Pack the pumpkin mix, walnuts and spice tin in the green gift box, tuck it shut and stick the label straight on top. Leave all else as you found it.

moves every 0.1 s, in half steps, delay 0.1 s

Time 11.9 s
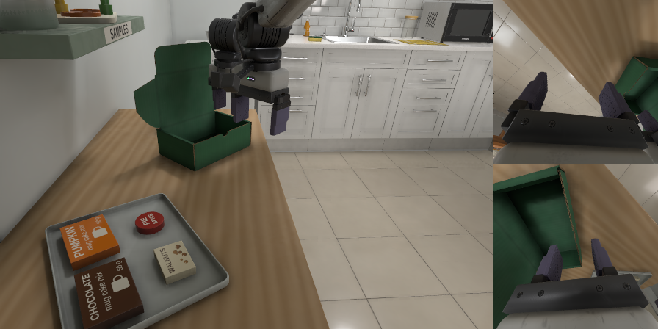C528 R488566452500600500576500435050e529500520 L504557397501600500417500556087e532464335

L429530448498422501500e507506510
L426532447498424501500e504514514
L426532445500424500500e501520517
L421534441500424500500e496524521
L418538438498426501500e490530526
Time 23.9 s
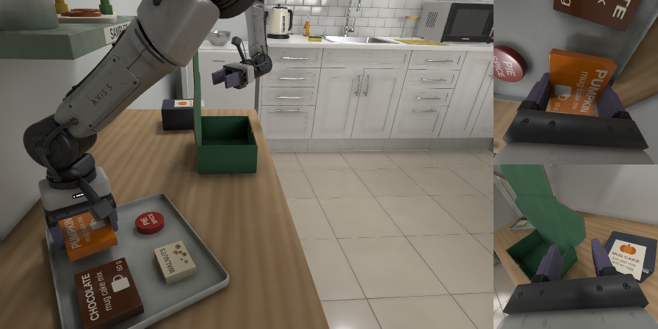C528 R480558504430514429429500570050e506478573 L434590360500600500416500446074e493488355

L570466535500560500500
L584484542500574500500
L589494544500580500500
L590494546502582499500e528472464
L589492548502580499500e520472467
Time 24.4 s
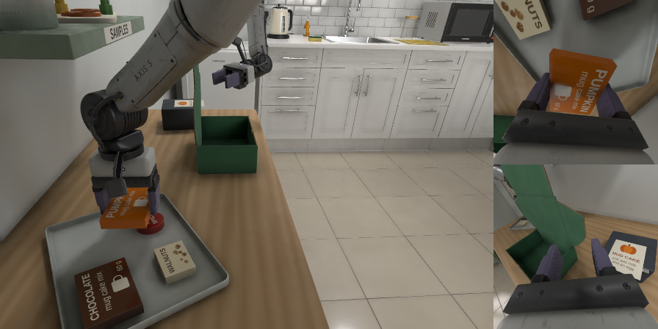C528 R480558504430514429429500570050e506478573 L455585371500600500400500509074e506480344

L591488552500580500500e519476474
L590484561500580500500
L591480567499580498500
L589476572499580498500
L586472576502580499500
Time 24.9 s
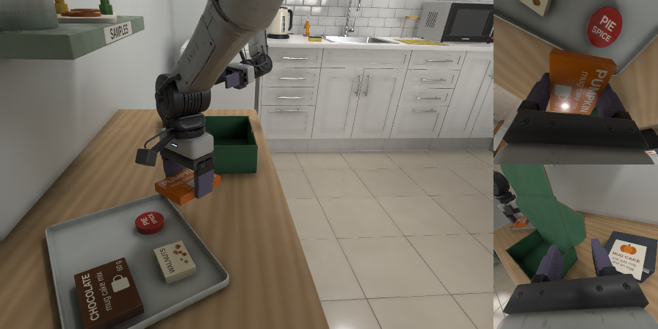C528 R480557504430514430429500570050e506478573 L481579390500600500438500578074e511476340

L581472585502578499500
L576474593500576500500e501518522
L556482608500562500500e497536543
L532488617500544500500e497548563
L506494624499524498500e496554580
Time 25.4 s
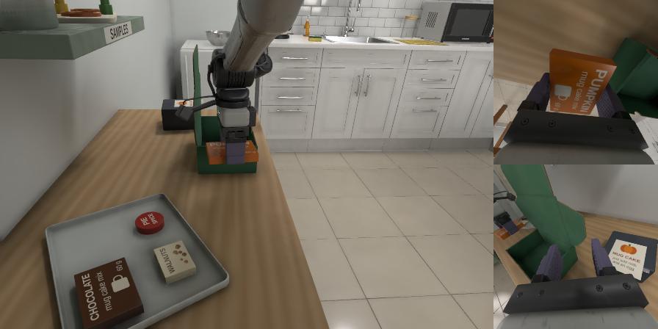C528 R480558504430514430429500570050e506478573 L495575414500600500487500599074e512482348

L489500623499510498500e494554590
L476504620e491552594
L476504609e489544590
L481502585e490530572
L488502558e493516549
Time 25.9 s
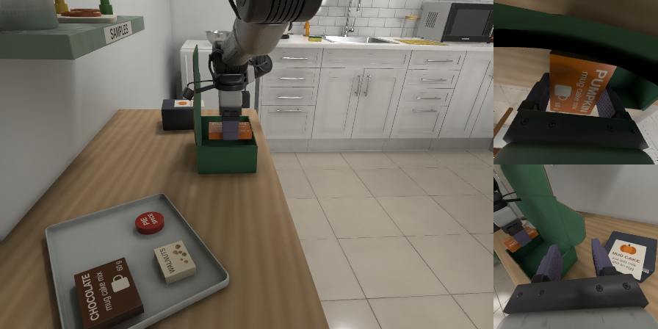C528 R480557504430514430429500570050e506478573 L491575443500600500491500600074e509494371

L494502527
hold
hold
hold
hold
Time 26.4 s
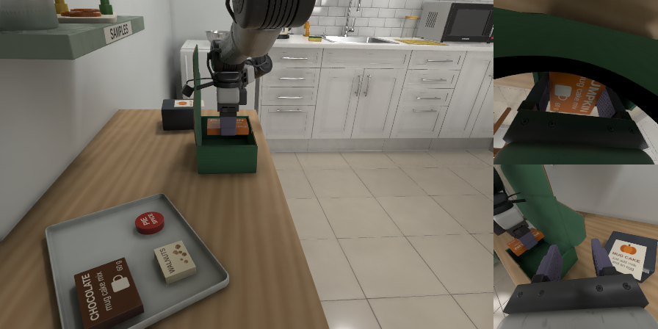C528 R480557504430514430429500570050e506478573 L490575446500600500491500600074e509495374

hold
L500522500
L498548501
L496568502
L494576501
L495564498
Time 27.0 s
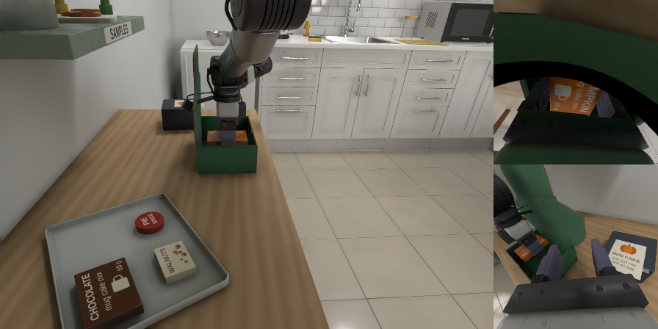C528 R480558504430514430429500570050e506478573 L489590446500600499491501600074e508497381

L497546499
L500534500
L500528500500500500512
hold
L500504500
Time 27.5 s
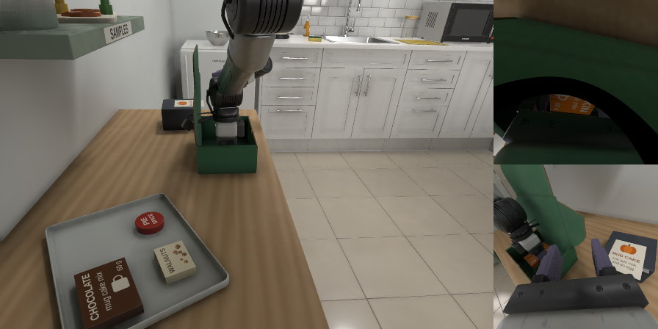C528 R480557504430514430429500570050e506478573 L489598446500600500491500600075e506498386

hold
hold
hold
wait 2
L500476500e498498481
L503450501e502494464
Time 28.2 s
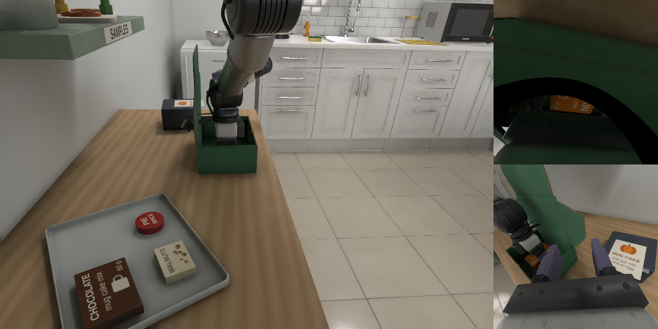C528 R480557504430514430429500570050e506478573 L489597446500600500491500600086e506498385

L502424499
L503412497500500500476
L507410482
L512422458
L521454414e512464407
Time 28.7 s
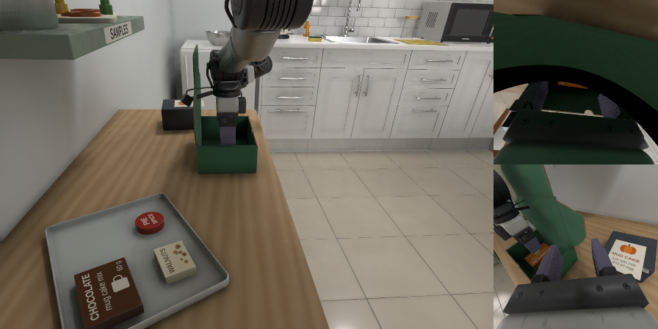C528 R480557504430514430429500570050e506478573 L491575442500600500491500600082e510494371

L526488375e509450391
L526504355500494500500e512440388
L520506358500486500500e512436399
L508508374500470500500e513440420
L492510388500454500500e513448440
